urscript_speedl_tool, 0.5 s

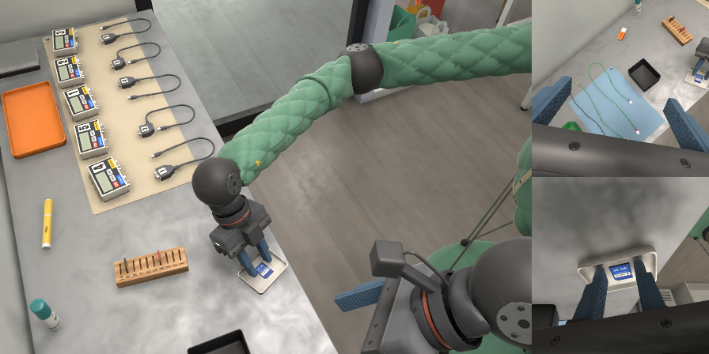R -14 872 460, 34 89 -30, 66 -1 75, 32. L 70 520 183, -68 73 7, 42 30 86, 110. Camera 892, 0 79 61, 100 0 0

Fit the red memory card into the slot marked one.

speedl(in_tool([-0.011, 0.000, -0.026, 0.00, 0.01, -0.02]), a=5) # right
rq_move(183) # right
speedl(in_tool([0.000, 0.000, 0.000, 0.00, 0.00, 0.00]), a=5) # left
rq_move(0) # left
